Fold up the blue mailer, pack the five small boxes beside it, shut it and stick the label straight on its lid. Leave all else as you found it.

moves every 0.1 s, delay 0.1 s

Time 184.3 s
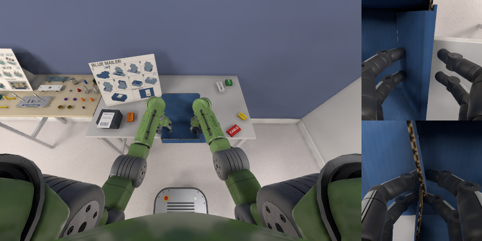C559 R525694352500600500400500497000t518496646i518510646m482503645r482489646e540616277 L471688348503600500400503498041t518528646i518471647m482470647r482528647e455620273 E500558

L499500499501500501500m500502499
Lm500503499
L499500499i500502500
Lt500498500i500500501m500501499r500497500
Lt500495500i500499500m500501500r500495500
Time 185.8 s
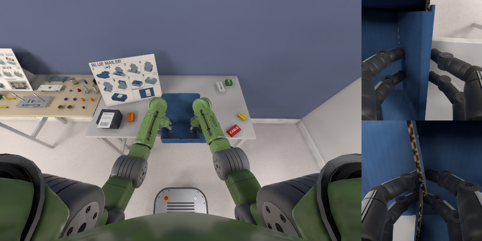C559 R525694352500600500400500497000t518496646i518510646m482503645r482490646e540616277 L471689348500600500400500499030t518515646i518470646m482469647r482515647e455621272 E500558

Lt500501500r500499499
Lt500493496i500513497m500515496r500488494
Lt500485493i500526492m500527491r500477488
Lt500479489i500533487m500534486r500469482
Lt500482491i500525490m500526490
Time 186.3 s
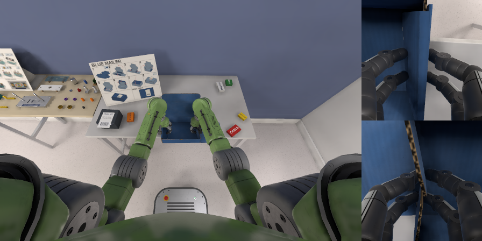C559 R525694352500600500400500497000t518496646i518510646m482503645r482489646e541616277 L470689348500600500400500498018t518510645i518477645m482476645r482510645e455621272 E500558

Li500523491
Li500518494m500519493r500475486
Lt500489494r500479487
Li500515494
hold
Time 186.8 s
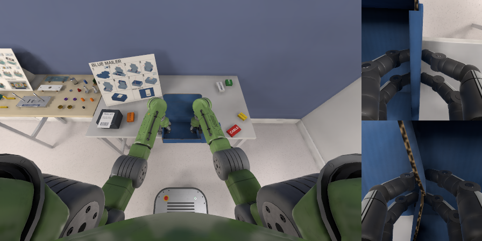C559 R526694352500600500400500497000t518496646i518510646m482503645r482489646e541616277 L470689348500600500400500498004t518504642i518485643m482484643r482504643e455621272 E500558

L500499499
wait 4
Ri500487495m500487493
hold
hold
Lt500490495r500480489
Lt500495497i500507497m500508497r500490495
Lt500500499i500500501m500500501r500499500
Lt500501500i500499500m500499500r500501500
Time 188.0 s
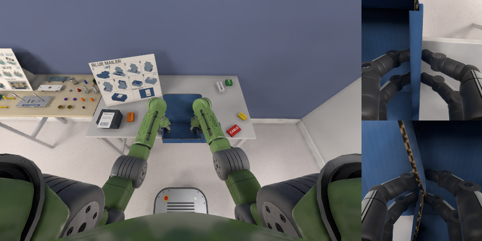C559 R526694352500600500400500497000t518496646i518510646m482503645r482489646e540616277 L470689348500600500400500498004t518505643i518484643m482484643r482504643e455621272 E500558

Lt500501500i500499500m500498500r500501500
R499501498 Lt500501500i500498500r500501500
Lt500502500i500497500m500497500r500502499
Lt500511502i500493501m500494501r500512501
Lt500515503i500493502m500494502r500516502
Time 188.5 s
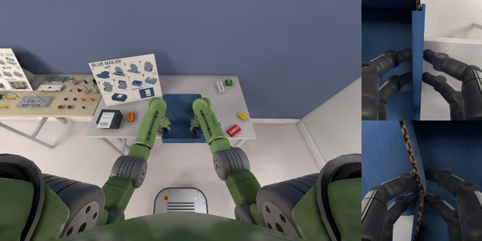C559 R525694351500600500400500497000t518496646i518510646m482503645r482489646e540616277 L470689348500600500400500498010t518508643i518482644m482482644r482507644e455621272 E500558

Li500495502m500496502r500515502
Lt500506502i500499502m500499502r500507502
L500494499i500502501m500501501
L501485499
L502478499
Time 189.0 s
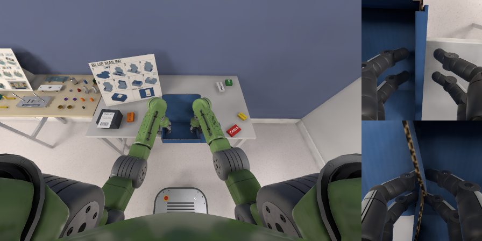C559 R525694351500600500400500497000t518496646i518510646m482503645r482489646e540616277 L470688348500600500400500499031t518523647i518476646m482476646r482523646e455620272 E500558

L501474500
L500475500
L500478499
L500485499
hold
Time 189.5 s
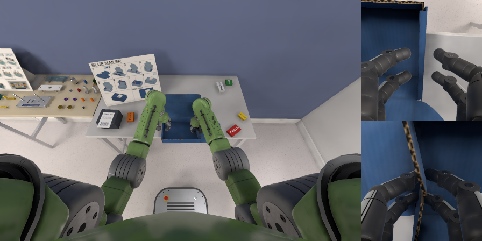C559 R525694351500600500400500497000t518496646i518510646m482503645r482489646e540616277 L471676348500600501400500498029t518523647i518477646m482477646r482523647e455616272 E500558

hold
Lt500499500
Lt500494500i500504500m500505500r500495500
hold
Lt500494500i500504500r500495500
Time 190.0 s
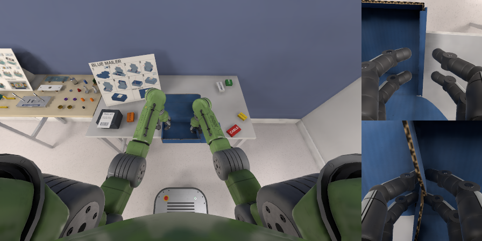C559 R525694351500600500400500497000t518496646i518510646m482503645r482489646e540616277 L471674348500600500400500499027t518521647i518478646m482478646r482522647e455615272 E500558

Lt500494500i500504500m500505500r500495500
Lt500494500i500504500m500505500r500495500
Lt500494500i500504500r500495500
Lt500494500i500504500m500505500r500495500
Lt500494500i500504500m500505500r500495500
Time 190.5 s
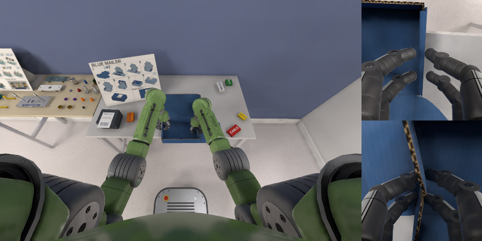C559 R525694351500600500400500497000t518496646i518510646m482503645r482489646e540616277 L471674348500600500400500499010t518510647i518485646m482486646r482514647e455615272 E500558

Lt500495500i500504500m500505500r500495500
Li500504500m500505500r500495500
L499502499i500504500m500505500r500495500
L499507499i500504500m500505500r500495500
L499510499i500505500m500504500
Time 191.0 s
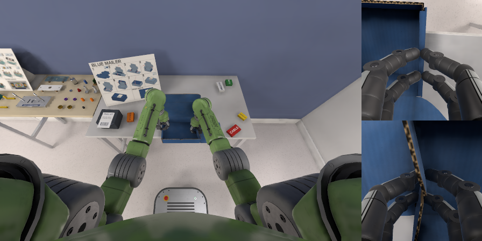C559 R525694351500600500400500497000t518496646i518510646m482503645r482489646e540616277 L470675348500600500400500499000t518505647i518490647m482492647r482507647e455615272 E500558

L499510499i500505500
L499511498t500496498i500504498m500505498r500494497
L498514498t500492497i500508496m500510496r500489495
L498516498i500509496
Lt500492497i500510496m500512496r500488495
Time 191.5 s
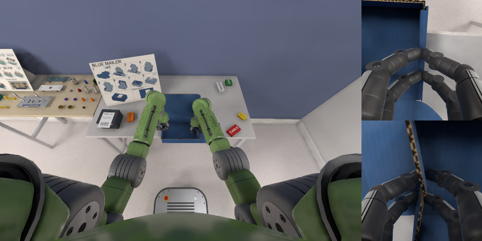C558 R525694352500600500400500497000t518496646i518510646m482503645r482489646e540616279 L470678350500600502400500499000t518504646i518492647m482493647r482506647e454617274 E500558

Lt500492496i500511495m500514494r500487494
Lt500491496i500513494m500515494r500486493
L499515498498499500500t500490496i500514494m500516493r500485493
Lt500489495i500515493m500518492r500483492
Li500516492m500519491r500482491
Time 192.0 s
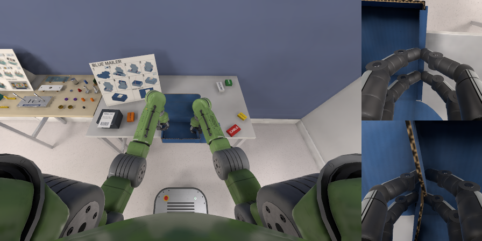C558 R525694352500600500400500497000t518496646i518510646m482503645r482489646e540616279 L470678350500600502400500499000t518503646i518492646m482492647r482505647e455617274 E500558

Rt501508496m500488494 Lt500488494i500517491m500520490r500481490
Rt500504498i500494497m500494497r500507497 L498513497t500490495i500515493m500517492r500484492
Rt500499500i500500501m500500501r500500501 L498511498t500499498i500505497m500507496r500495496
Ri500501500m500501500r500499500 L499508498t500509500i500496500m500496499r500506499
Rt500499500i500502500m500501500r500498500 L499504498t500511501i500492501m500493501r500510501
Rt500498499i500502499m500502499r500498499 L499501497t500511502i500493501m500491502r500510501
Rt500497500i500504500m500503500r500497500 L499497498t500509502m500491502
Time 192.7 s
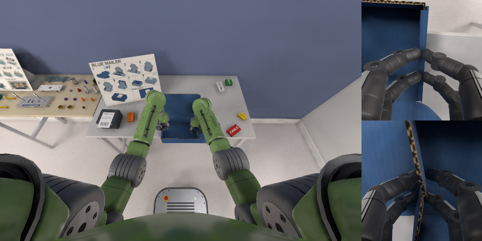C558 R525694352500600500400500497001t518494646i518512647m482505646r482488647e540616278 L470678349500600501400500499000t518506644i518491646m482492645r482507645e455617273 E500558

R500489499t500487500i500511500m500512500r500490500 L500491498t500502500r500503500
R500472498t501479500i500518500m500517501r500482500 L501486498m500499500r500500501
R501459498500500501500t501481500i500517500m500519501r500483500 L504485499500500499500m500502500r500499500
R503453498500500502500t500490501i500509501r500490501 L508488500500500497500
R510459496500500505500i500502500r500498500 L515493503500500494500
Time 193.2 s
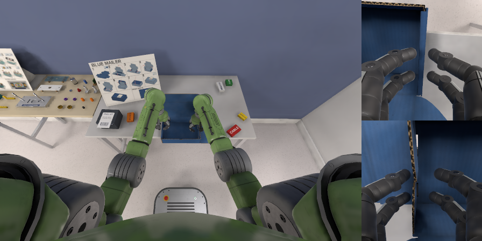C559 R525684351499600500400499497036t518475646i518527646m482520646r482473646e541612275 L471673348501600500400501498014t518515646i518485647m482483647r482516647e455615272 E500558

R521474493499501510500i500498500m500503500r500502500 L522498505500500491500
R530487490498501515500r500503500e518499491 L527501506500500490500
R536494488499500518500e520506491 L529503506500500489500e502500505
R539500486499500519500e511504495 L526505505501500490500e502503506
R541506482499501519500e520505494 L519509503501500493500e501502502
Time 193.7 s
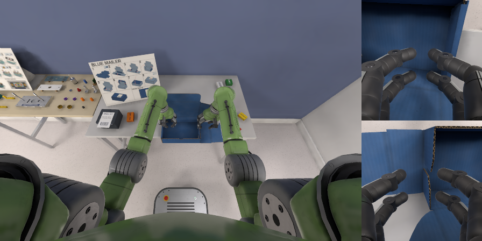C559 R537670347478598500402478498040t518472647i518529646m482528647r482472646e548609270 L483672351517599500401517498014t518515646i518485647m482485647r482515647e456613275 E500558

R543513478499501518500 L511517501500500495500
R544519476499500516500 L504524500
R542524476499500515500 L501529500
R539529477500500514500 L500530499
R530536483500500510500 L499525499
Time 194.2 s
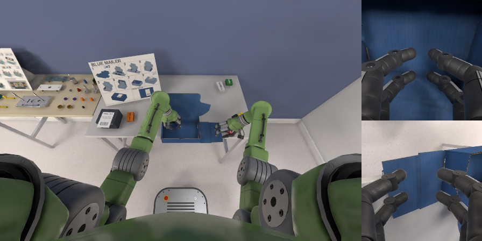C559 R559678336447585499415447499040t518472647i518528646m482528647r482472647e559613268 L489682352524597500403524498014t518515646i518485647m482485647r482515647e457616277 E500558

R518544490500500505500 L499519499501500500500
R502538497 L499514499
R486524503 L499513499
R475510506500500498500 L498511499
R470503506 L498512498
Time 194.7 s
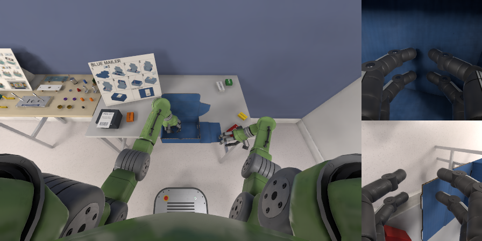C559 R565697332437578499422437499040t518472647i518528646m482528647r482472647e565620271 L489693352524597500403524499013t518514646i518485647m482485647r482514646e456620278 E500558

R476491505499500499500 L499512497t500503502r500502501
R487475505498500499500 L501511497t500505503r500505502
R492464505498500498500 Lt500507504r500506503
R490458504497500498500 Lt500508505r500507503
R484458501496499498500t500500499r500502500 Lt500509505r500508504
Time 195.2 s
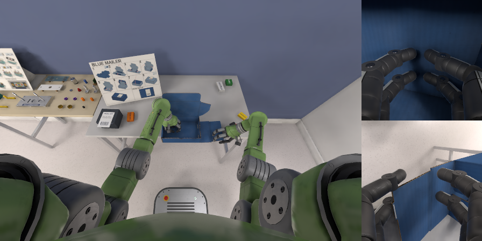C558 R555689335440580498420440501040t518472647i518528646m482528647r482471647e561617270 L489694354524597501403524499009t519510644i518485647m482485647r482510644e457620280 E500558

R477459501496499498500 Lt500510505r500509504
R471463501497499499500e489488494 Lt500511505r500510504e500503498
R467468501498499499500r500503499 L501512497t500512505
R464475500499499499500r500504499 Lt500512505r500511503
R462481500500500499500 Lt499513506r500511504
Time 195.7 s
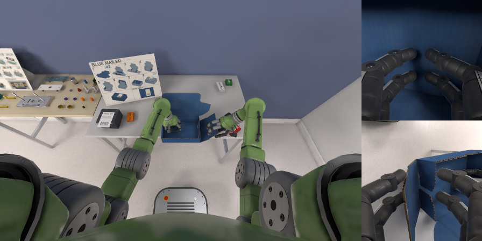C558 R542668335444582493417444503040t518472646i518528646m482528647r482470647e555609267 L489693354524597501403524499010t519511645i518485647m482485647r482512646e457620280 E500558

R463488500500500498500r500504499 Lt499513506r500512504
R465495500499499498500 Lt499514506
R467501501499499496500 Lt499514505r500511503
R468506502500499494500r500503500 Lt499514505r500511503
R470512501500499492500 Lt499515505r500511503
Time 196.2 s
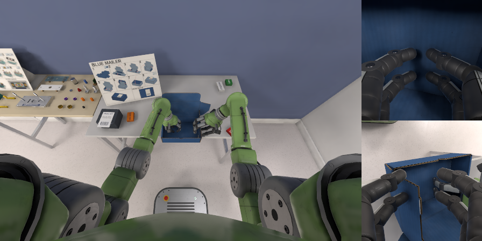C558 R523663335449586492414449503040t518472646i518528646m482528647r482472646e549607264 L489693354524597501403524499012t519513646i518485647m482485647r482514646e457619280 E500558

R473518500500500491500 Lr500511503
R477522500500500491500 Lt499515505r500511503
R481524501500499492500
R487518501500499495500 Lt498516505r500511503
R495509501 Lt498516504
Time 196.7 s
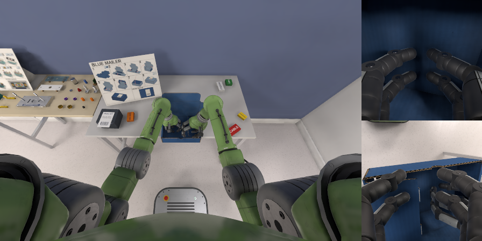C558 R510672335464593492407464502040t518472646i518528646m482528647r482474646e544611265 L489693354524597501403524499012t519513646i518485647m482485647r482515647e457619280 E500558

hold
Rr500499500
R499501502500500500500r500497501 Lr500511503
R499501502r500496501
Rr500496501
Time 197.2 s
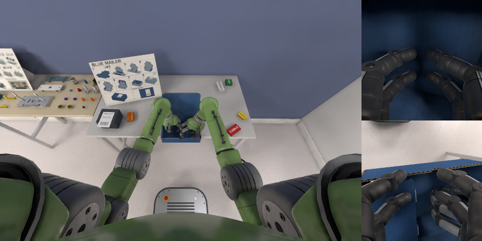C558 R509674335466594492406466501040t518472646i518528646m482528647r482476646e544611265 L489693354524597501403524499013t519514646i518485647m482485647r482515646e457619280 E500558

Rr500495501
R507494501500500502500r500495501
R518483502500501506500r500495501e507503496 Lt498515505r500511504e499503498
R531477502499501509500r500495501e510507497 Le499502498
R541477502499501510500
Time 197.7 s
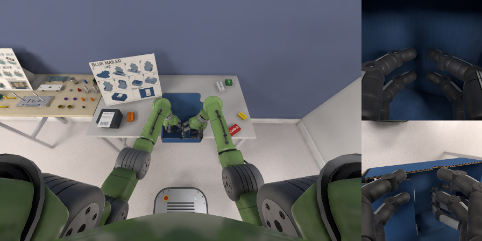C558 R512670335462592493408462502040t518472646i518528646m482528647r482473646e545611263 L490693354524597501403524498013t519514646i518485647m482485647r482515646e457619280 E500558

R548482503499500511500r500496501
R551488505500500511500
R552492509501500510500r500499500
R551495512501500510500r500502499
R549498518502501509500r500503499
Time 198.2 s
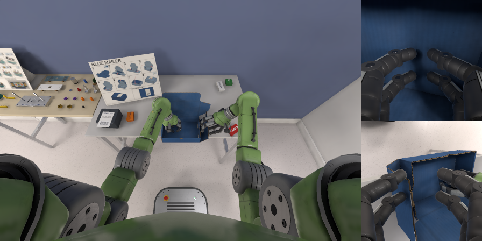C558 R537660336444583494417444502040t518472646i518528646m482528647r482469647e553609266 L489692354524597501403524498013t519514646i518485647m482485647r482515646e457618280 E500558

R546503524503501507500
R541512525504500505500r500502500 Lt497514505
R535523522503500504500
R526535517502501503500
R517544511501501502500
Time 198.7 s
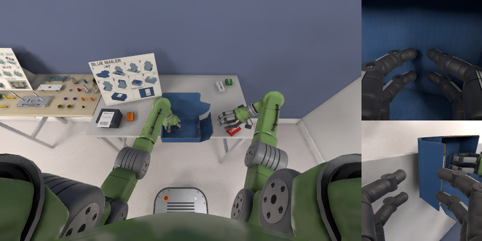C558 R561665347432573498427432499040t518472646i518528646m482528647r482472647e567608282 L489692354524597501403524498013t518514646i518485647m482485647r482515646e457618280 E500558

R511545507501501501500
R508540506501501501500 Lt498514504
R505527504 Lr500511504
R502512502 Lt499514504
hold
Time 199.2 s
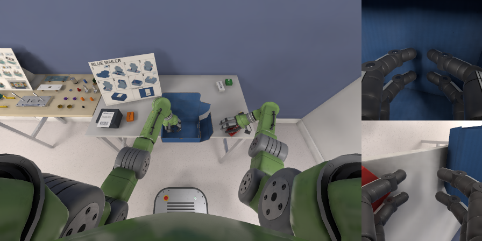C558 R567685350428569499431428499040t518472646i518528646m482528647r482472647e575615290 L489692354524597501403524498013t518514646i518485647m482485647r482515646e457618280 E500558

Lt499513504
Rr500497500
Lt500513504
R499501502
R498502503
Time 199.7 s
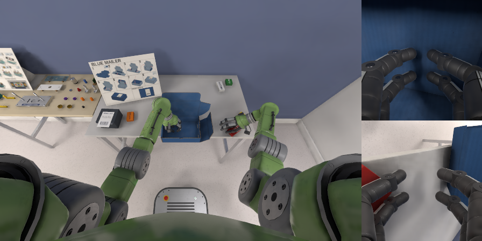C558 R568685350429570499430429499040t518472646i518528646m482528647r482472646e575616289 L489692354524597501403524498013t518514646i518485647m482485647r482515646e457618280 E500558

hold
hold
Rr500501500 Lt500513505
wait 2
R487499500500500499500
R474497499500500497500 Lt500513504
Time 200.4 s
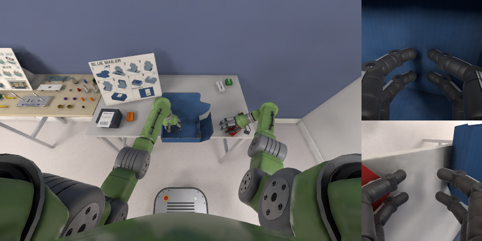C558 R568686351429571499429429499040t518472646i518528646m482528647r482472646e575616290 L489692354524597501403524498013t518514646i518485647m482485647r482515647e457618280 E500558

R468491499500501495500
R466485500500501493500
R466482500500500492500
R466482500499499491500 Lr500512504
R466484501499499489500
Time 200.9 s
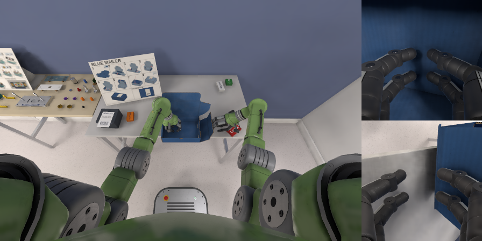C558 R552680350438578500422438499040t518472646i518528646m482528647r482472646e562618280 L489692354524597501403524498013t518514646i518485647m482485647r482515647e457618280 E500558

R465487501500500488500 Lt500512504
R464492500500500487500
R464498500500500487500m500501500
R469506501500500488500
R476513501500500490500
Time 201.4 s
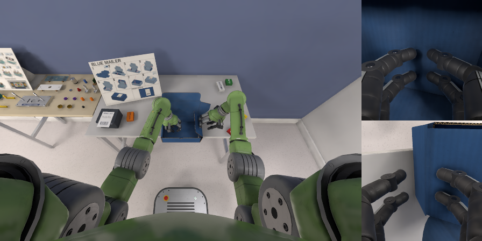C558 R535674350456590500410456499040t518472646i518528646m482527646r482472646e551617274 L489692354524597501403524498013t518514646i518485647m482485647r482515647e457618280 E500558

R483518501500500489500i500501501m500502501 Lt501512504
R489521501500500487500m500503501
R494520500500500484500i500501501
R498517500500500483500m500501500
R502515500500500484500m500499500
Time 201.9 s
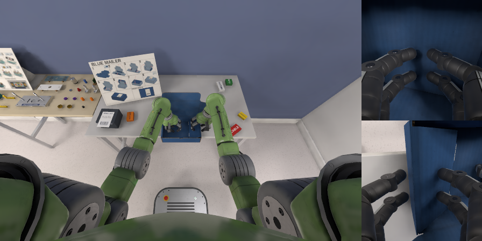C558 R526683350481598500402481500041t518472646i518529647m482529647r482472646e545619274 L489692354524597501403524499013t519514646i518485647m482485647r482515647e457618280 E500558

R506513501500500487500
R505508501500500492500 Lr500513504
Ri500498500m500498500
Lt500513505
hold
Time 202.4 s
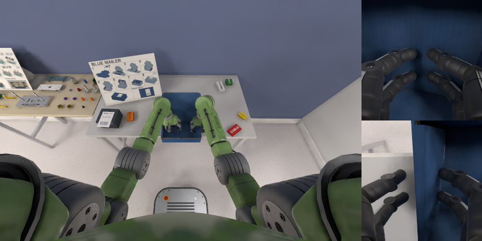C558 R528688350500600500400500499041t518472646i518529647m482529647r482472646e542620275 L490692354524597502403524499013t519513646i518485647m482485647r482515647e457618280 E500558

Rt500502501i500499500m500499500r500502501
Rt500504501r500505501
Rt500504500r500505500
Rt500506500r500506500
Rt500506500r500506500 Lt499513504
Rt500505500r500506500
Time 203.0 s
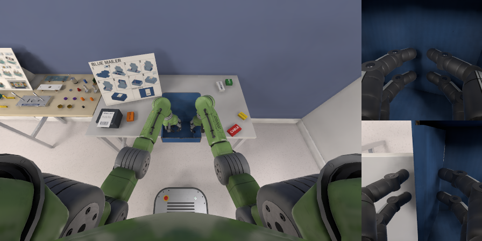C558 R528688350500600500400500499036t518477647i518529647m482529647r482477647e542620275 L490692354524597501403524499012t519513646i518485647m482485647r482515647e457618280 E500558

Rt500506500r500506500
Rt500506500r500506500 Lr500514504
Rt500505500r500506500
Rt500506500r500506500
Rt500506500r500506500
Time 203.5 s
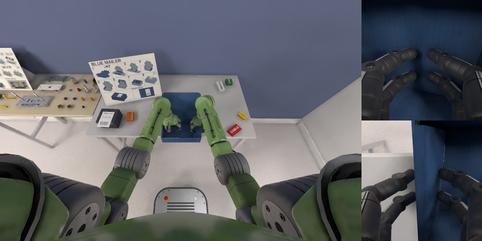C558 R528688350500600500400500500027t518486647i518529647m482529647r482486647e542620275 L490692354524597501403524499013t519514646i518485647m482485647r482515647e457618280 E500558

Rt500504498i500493498m500493498r500507497
Rt500511494i500479494m500479494r500518491
Rt500519489i500467487m500468487r500528483
Rt501520488i500469487m500469487r500530481
Ri500472489m500473489r500530482
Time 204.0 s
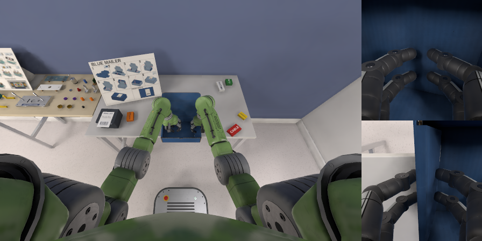C558 R528688350500600500400500500017t518490646i518523645m482523645r482490646e542620275 L489692354524597501403524499013t519514646i518485647m482485647r482515647e457618280 E500558

R497499501t500518490i500480492m500481493
Ri500486494m500486495
Ri500485494 Lt499511504
hold
R499500501500500500500
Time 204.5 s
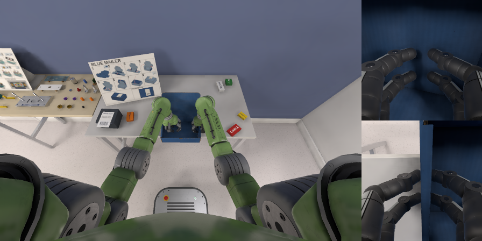C558 R529689350500600500400500500004t518494644i518514643m482514643r482494644e541620275 L489692354524597501403524499014t519515646i518485647m482485647r482516647e457618280 E500558

Lr500512504
hold
Lt498510504
R499500501
hold
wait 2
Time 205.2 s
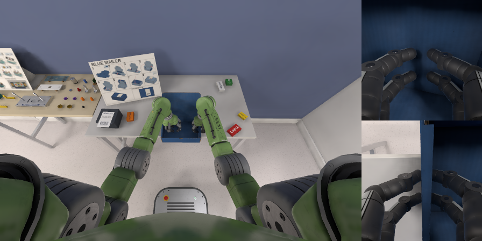C558 R529689350501600500400501500004t518495643i518515643m482514643r482495644e542620275 L489692354524597501403524499013t519514646i518485647m482485647r482515647e457618280 E500558

R500500501
hold
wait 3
Rt500508496i500491497m500491497r500515492 Lr500513503
Rt500501500i500499500m500499500r500502500
Rt500499500i500501500m500501500r500499500
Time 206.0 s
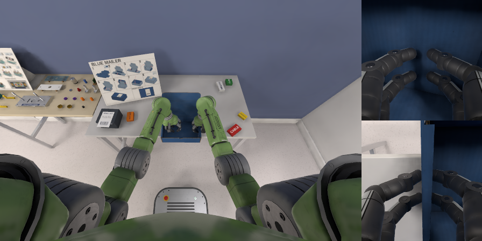C558 R529689350500600500400500500004t518495643i518515643m482515643r482495644e542620275 L489692354524597501403524499013t518514646i518485647m482485647r482515647e457618280 E500558

Rt500499500i500501500m500501500r500499500
Rt500498499i500501500m500501500r500499499 Lr500513504
Rt500498499i500502500m500502500r500498499
Rt500489501i500507501m500507501r500489500
Rt500489502i500509502m500509502r500487501
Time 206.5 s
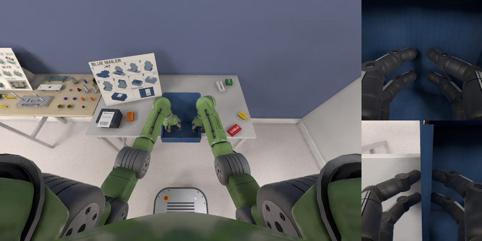C558 R529688350500600500400500500011t518491643i518518644m482518644r482492644e542620275 L489692354524597501403524499012t518513646i518485647m482485647r482515646e457618280 E500558

Rt500490502i500507502r500489502 Lt499512504
Ri500503502m500503502
R498496501t500497501i500499501m500499501
R496486501500499501500i500497501m500497501
R496478501i500496500m500496500
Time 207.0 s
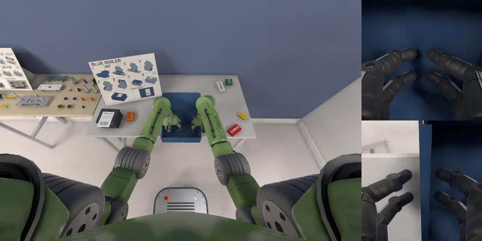C558 R529687350500600500400500500030t518479646i518525646m482525646r482479646e542620275 L489692354524597501403524499013t518514646i518485647m482485647r482515646e457618280 E500558

R498476500500500500500
R499476501m500498500
R500478501
R500485501
R500493501
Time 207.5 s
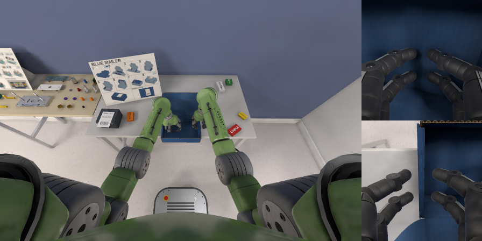C558 R528674350500600501400500499027t518479646i518522646m482522646r482479646e542616275 L489692354524597501403524499013t518514646i518485647m482485647r482515646e457618280 E500558

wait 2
Rt500501500i500498500m500498500r500501500
Rt500504500i500495500m500495500r500504500
Lt500512504r500513505
Rt500504500i500495500m500495500r500504500
Rt500504500i500495500m500495500r500504500
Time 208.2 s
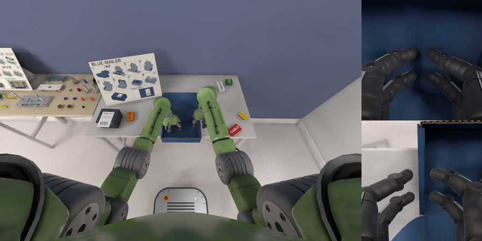C558 R528673350500600500400500499021t518482646i518519646m482518646r482482646e542615275 L489692354524597501403524499013t518514646i518485647m482485647r482515646e457618280 E500558

Rt500504500i500495500m500495500r500504500
Rt500504500i500495500m500495500r500504500
Rt500504500i500495500m500495500r500504500
Rt500504500i500495500m500495500r500504500
Rt500504500i500495500m500495500r500504500
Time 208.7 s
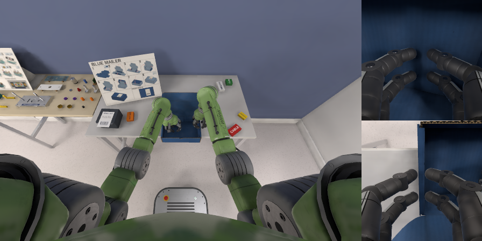C558 R528673350500600500400500499008t518488646i518512647m482511647r482487646e542615275 L489692354524597502403524498013t518514646i518485647m482485647r482515647e457618280 E500558

Rt500504500i500495500m500495500r500504500
Rt500504500i500495500m500496500r500504500 Lr500513504
R500501501t500504500m500497500r500504500
R501504500500501500500t500502500i500499499m500499499r500502500
R502507500t500504498i500493497m500493497r500506498
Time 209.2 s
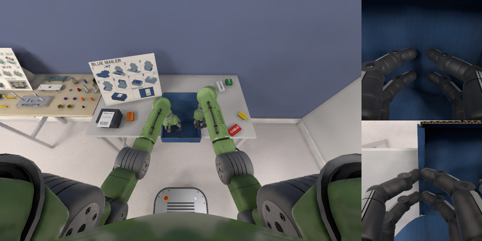C558 R528673350500600500400500499000t518493647i518507647m482506647r482492647e542615275 L489692354524597502403524498013t518514646i518485647m482485647r482515647e457618280 E500558

R502509500i500492497
R502508501
R502510501m500494498
R502513501
R502516500
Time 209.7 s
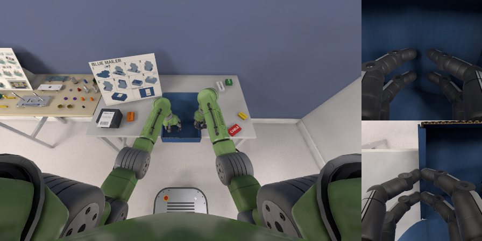C558 R529675350499600501400499500000t518494646i518506647m482504646r482492647e542616275 L490692355524597502403524499013t518514646i518485647m482485647r482515647e457618280 E500558

R503518500i500494498m500496499r500505497
R504518501
Rt500511495i500486494m500487495r500516492
Rt500513494i500484493m500485494r500519491
Ri500482492m500484493r500520491
